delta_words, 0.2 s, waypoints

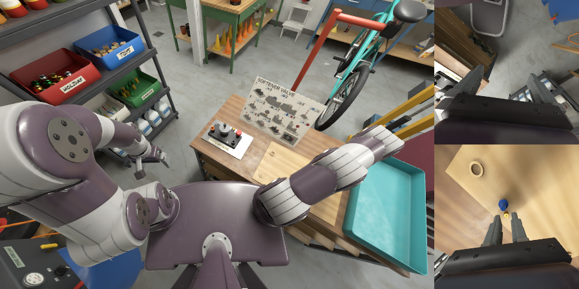R 611 801 294, -1 100 0, -89 -1 -46, 23. L -257 575 221, 0 100 0, -100 0 -3, 94. Base. Camera 856, 0 88 48, 100 0 0

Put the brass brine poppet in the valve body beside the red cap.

R left 2 away 1 B500500500
